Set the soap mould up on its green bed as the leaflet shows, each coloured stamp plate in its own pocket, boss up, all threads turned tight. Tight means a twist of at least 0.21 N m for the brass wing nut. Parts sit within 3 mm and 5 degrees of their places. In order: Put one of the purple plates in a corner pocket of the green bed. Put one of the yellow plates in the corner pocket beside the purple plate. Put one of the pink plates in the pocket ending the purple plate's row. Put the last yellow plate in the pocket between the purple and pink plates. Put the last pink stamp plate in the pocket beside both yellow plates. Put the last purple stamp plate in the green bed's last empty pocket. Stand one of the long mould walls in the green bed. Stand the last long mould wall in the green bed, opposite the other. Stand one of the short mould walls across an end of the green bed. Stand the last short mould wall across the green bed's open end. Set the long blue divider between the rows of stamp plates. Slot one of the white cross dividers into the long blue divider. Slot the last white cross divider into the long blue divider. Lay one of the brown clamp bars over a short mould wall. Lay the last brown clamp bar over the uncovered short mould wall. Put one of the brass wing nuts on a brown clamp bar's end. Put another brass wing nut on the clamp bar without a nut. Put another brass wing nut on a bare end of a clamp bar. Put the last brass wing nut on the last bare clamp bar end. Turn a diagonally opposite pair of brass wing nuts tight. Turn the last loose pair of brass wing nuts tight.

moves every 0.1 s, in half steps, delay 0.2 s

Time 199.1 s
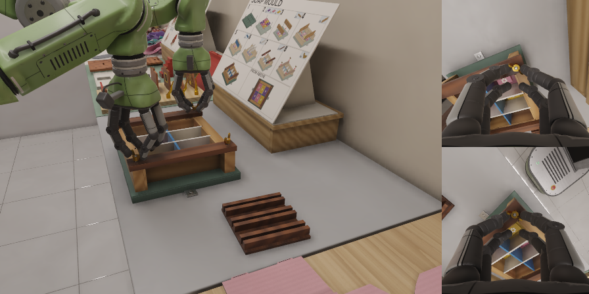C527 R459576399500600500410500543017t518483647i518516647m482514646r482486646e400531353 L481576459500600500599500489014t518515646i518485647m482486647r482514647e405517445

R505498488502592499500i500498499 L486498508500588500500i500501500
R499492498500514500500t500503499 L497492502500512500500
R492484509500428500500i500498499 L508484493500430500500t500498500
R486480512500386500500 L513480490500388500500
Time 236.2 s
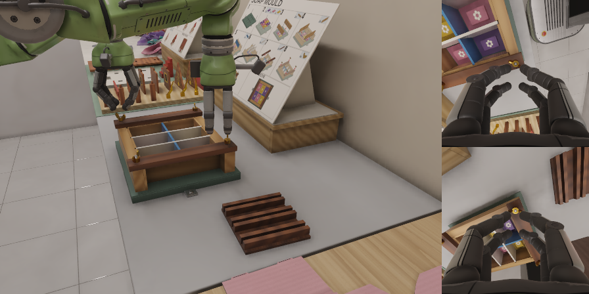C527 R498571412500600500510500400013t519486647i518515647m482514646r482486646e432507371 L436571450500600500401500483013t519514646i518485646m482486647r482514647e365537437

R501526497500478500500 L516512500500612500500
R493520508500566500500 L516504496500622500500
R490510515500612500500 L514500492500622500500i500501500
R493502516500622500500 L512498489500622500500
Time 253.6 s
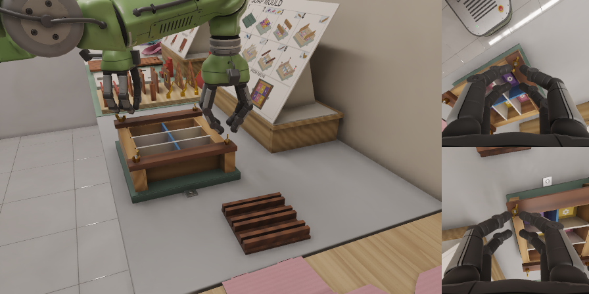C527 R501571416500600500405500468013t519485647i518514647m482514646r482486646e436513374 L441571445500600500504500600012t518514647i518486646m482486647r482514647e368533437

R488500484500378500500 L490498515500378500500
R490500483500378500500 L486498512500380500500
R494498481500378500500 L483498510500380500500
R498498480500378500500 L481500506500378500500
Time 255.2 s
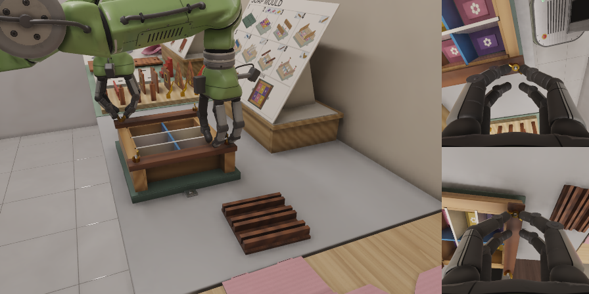C527 R498576411500600500539500408013t518485647i518514647m482514646r482486646e432512370 L437576450500600500400500497013t518514647i518485646m482486647r482514647e365539437

R503500517500622500500 L514500488500622500500
R506500515500622500500 L510500485500622500500i500501500
R510500513500622500500 L507498484500620500500
R512500509500622500500 L504498482500620500500
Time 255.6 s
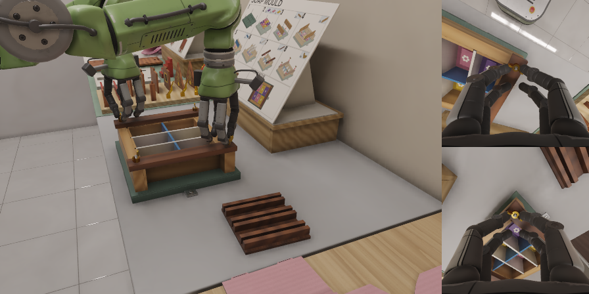C527 R498577414500600500463500407013t518485647i518514647m482514646r482486646e433514372 L440577449500600500427500569014t518515647i518485646m482486647r482514647e368537437

R515498506499622498500 L500498479499622498500
R515498503499622498500t500502499 L496498481499622498500i500502500
R515498498502622499500 L492498482500622500500
R515498494502622499500 L488500484502622499500
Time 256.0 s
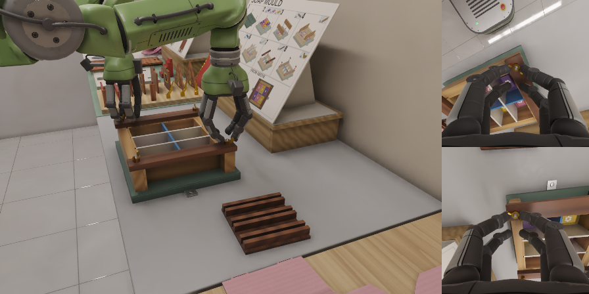C527 R501577417500600499402500481014t518485647i518515647m482514646r482486646e436514375 L441577445500600500519500598014t518515646i518485647m482486647r482514647e368535437

R515498489500622500500 L485500486500620500500t500499500
R511498487500622500500 L482498489500620500500
R509498488500604500500 L484498493500606500500i500502499
R500492496500522500500t501502500 L496492498500524500500
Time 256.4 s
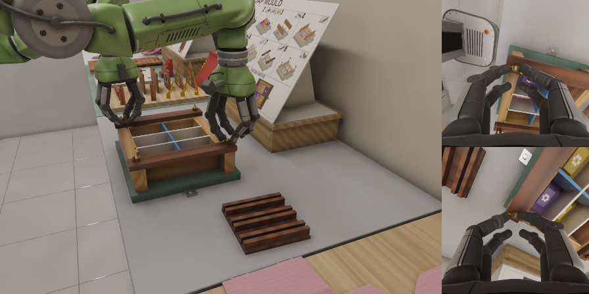C527 R505577416500600500424500565013t518485646i518515647m482514646r482486646e439513375 L439577442500600500588500547014t519515646i518485647m482486647r482514647e365533436

R491484508502434499500 L508484502500432500500i500503499
R484480512502388499500 L514482508499386498500
R482480508500378500500 L513482511500378500500i500499500
R481482506499378498500t500499500 L510482513500378500500
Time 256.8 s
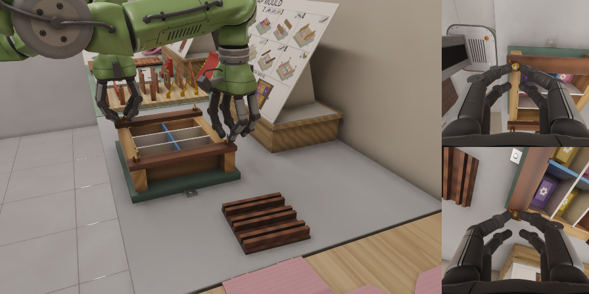C527 R505575416500600501422500563011t519487647i518514647m482514646r482486646e439513375 L439575441500600500587500549011t519514646i518487646m482486647r482514647e364532436

R480484502499378498500 L507482517500378500500
R479488496500378500500 L503488517500380500500
R480494493498378501500 L498494517500380500500
R482500489498378501500 L494500517500378500500
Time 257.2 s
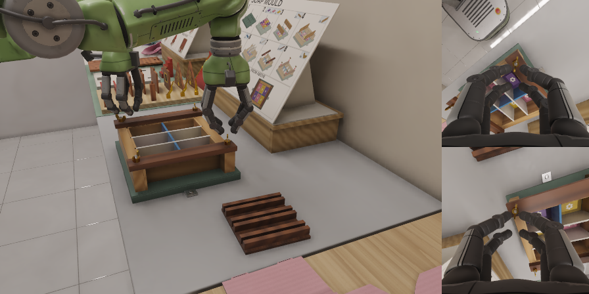C527 R501572417501600500402501479012t519486647i518514647m482514646r482486646e436513375 L441571445500600500515500599012t519514646i518486646m482486647r482514647e368533437

R487500485500378500500 L491500517500378500500
R490498483500378500500 L487500514500380500500
R492498482500380500500 L485498511500380500500
R496498481500380500500 L483498507500380500500
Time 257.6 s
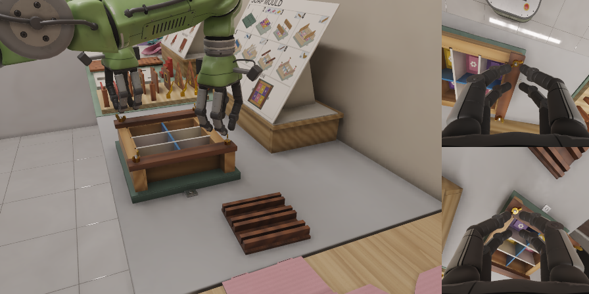C527 R498571414500600500456500410012t519486647i518514647m482514646r482486646e433513373 L440571448500600500433500574012t519514646i518485646m482486647r482514647e369536438

R498502480500378500500 L481502504500378500500
R504510482500378500500 L478512498500378500500
R507522484500394500500 L482522496500396500500
R502524496500478500500 L495524498500478500500
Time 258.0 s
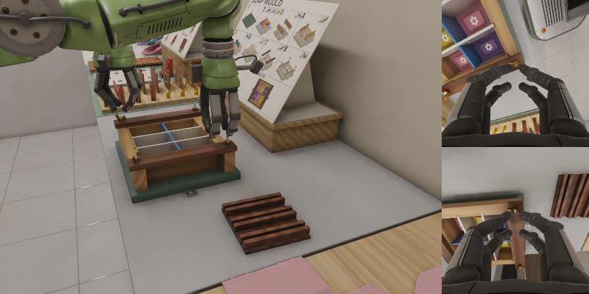C527 R498572411500600500532500405012t519486647i518514647m482514646r482486646e432512370 L437571450500600500400500505012t519514646i518485646m482486647r482514647e366537438

R493520508500568500500 L510520501500568500500
R491510517500612500500 L516512500500612500500
R494504517499622498500 L516504496500622500500
R498500517499622498500 L516500491500622500500i500501500
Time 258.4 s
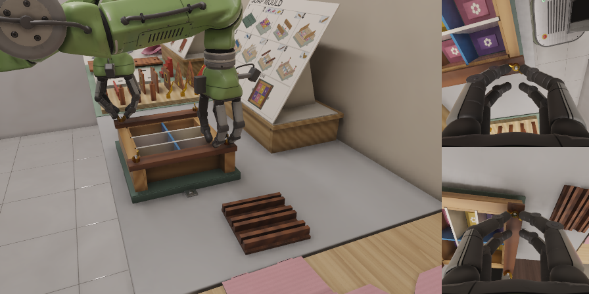C527 R498576410499600500549500413013t519485647i518514647m482514646r482486646e432513370 L436576450500600500401500486013t519514646i518485647m482486647r482514647e365539437

R502500515500622500500 L515500489500622500500
R506500515502622499500 L511500487500622500500t500501500i500502500
R510500513502622499500 L507498484500622500500
R512498509500622500500 L504498482500620500500
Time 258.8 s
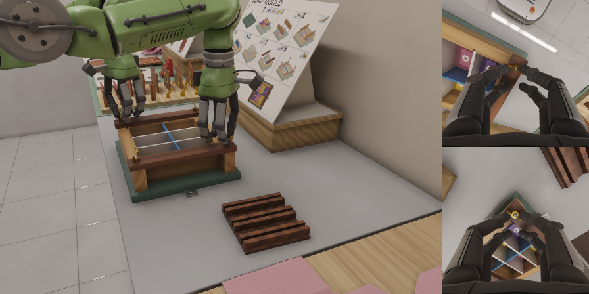C527 R498577415500600500453500412013t519485647i518514647m482514646r482486646e433514372 L440577448500600500435500576014t519514646i518485647m482486647r482514647e368538437

R515498506500622500500t499501500 L500500479499620498500
R515500503500622500500 L496500481499622498500t499499500
R515500498502622499500 L492498482502622499500i500502499
R515498494502622499500 L488498484502622499500
